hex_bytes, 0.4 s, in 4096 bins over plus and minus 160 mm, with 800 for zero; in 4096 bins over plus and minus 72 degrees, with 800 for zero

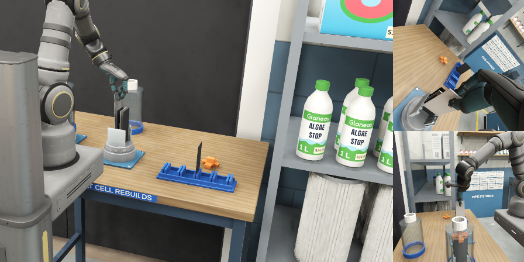R -220 437 1368, 0 100 1, 94 0 -33, 0, tips 13 32 105, 18 41 105, 4 43 105. Base. Camera 657, 3 37 93, 100 -8 0

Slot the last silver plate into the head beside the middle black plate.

7F97F7829800800800FFF800800800800800800800800800800800800
